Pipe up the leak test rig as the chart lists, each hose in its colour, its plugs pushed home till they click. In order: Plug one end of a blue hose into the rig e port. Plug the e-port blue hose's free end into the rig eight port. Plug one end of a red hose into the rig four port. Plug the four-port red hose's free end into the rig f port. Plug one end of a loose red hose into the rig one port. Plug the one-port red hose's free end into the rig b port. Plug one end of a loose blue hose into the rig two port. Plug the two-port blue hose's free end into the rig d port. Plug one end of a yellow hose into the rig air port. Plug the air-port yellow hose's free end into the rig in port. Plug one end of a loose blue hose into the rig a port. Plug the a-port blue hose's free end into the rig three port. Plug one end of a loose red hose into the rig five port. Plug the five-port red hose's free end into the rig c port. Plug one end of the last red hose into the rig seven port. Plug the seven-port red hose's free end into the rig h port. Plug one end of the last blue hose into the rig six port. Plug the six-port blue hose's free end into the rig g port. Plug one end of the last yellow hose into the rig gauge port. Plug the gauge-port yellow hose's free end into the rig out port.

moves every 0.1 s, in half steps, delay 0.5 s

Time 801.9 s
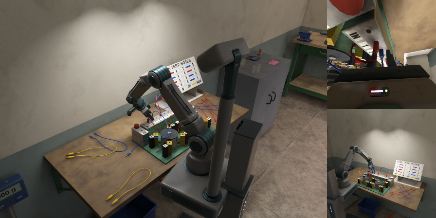C531 R487744623548584526451500587027e501637555

R466424532492496504500
R472436494484490510500
R470464446470480520500
R463492406458470530500
R457510384452464538500
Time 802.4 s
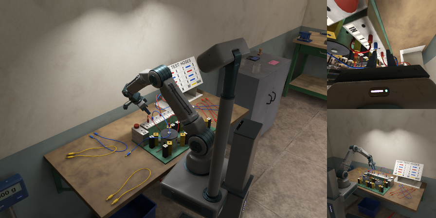C531 R481732627547584526451500587027e502636555

R455516372452462542500
R455516368454464546500
R455518372458466546500
R461530386462472542500e544484508
R465544400466478536500
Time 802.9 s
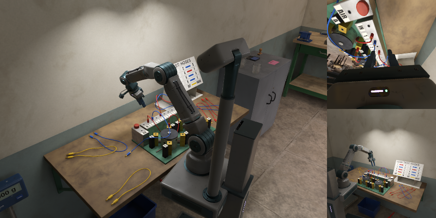C531 R472720622533593515440509579036e510631555

R475546428474486528500
R484538454482492518500
R494522478490496510500
R498512492
hold
